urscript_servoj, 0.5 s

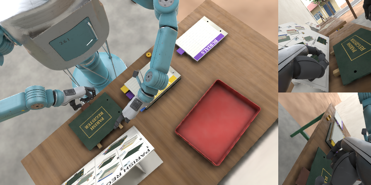R joints 79 63 -76 136 75 -49 -18, 410 -125 876, 27 5 -96, 7 99 7, 30, tips 16 16 107, 16 78 108, 6 43 74. L joints 98 24 -100 76 132 -33 -45, 575 -28 874, -3 -32 -95, -27 91 -30, 0, tips 33 -78 94, 29 -110 121, 5 -40 64. Torso joints 212. Base. Camera 806 -39 1711, -32 13 -94, 61 79 -10
servoj([1.3846, 1.0933, -1.3280, 2.3703, 1.3036, -0.8592, -0.3142]) # right
rq_move(175) # right
set_thumb([0.016, 0.016, 0.107]) # right
set_index([0.016, 0.078, 0.108]) # right
set_middle([0.006, 0.043, 0.074]) # right
servoj([1.7136, 0.4104, -1.7449, 1.3348, 2.2957, -0.5841, -0.7925]) # left
rq_move(255) # left
set_thumb([0.033, -0.078, 0.094]) # left
set_index([0.029, -0.110, 0.121]) # left
set_middle([0.005, -0.040, 0.064]) # left
set_torso([0.212])
set_base([0.000, 0.000, 0.0000])

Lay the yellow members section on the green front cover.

servoj([1.3201, 0.9699, -1.2903, 2.3410, 1.0842, -0.8683, 0.2169]) # right
rq_move(174) # right
set_thumb([0.015, 0.016, 0.107]) # right
set_index([0.016, 0.079, 0.107]) # right
set_middle([0.006, 0.044, 0.073]) # right
servoj([1.9218, 0.6726, -2.0191, 1.7115, 2.1811, -0.3288, -0.3157]) # left
set_thumb([0.033, -0.078, 0.095]) # left
set_index([0.029, -0.110, 0.122]) # left
set_base([0.000, 0.000, -0.0001])
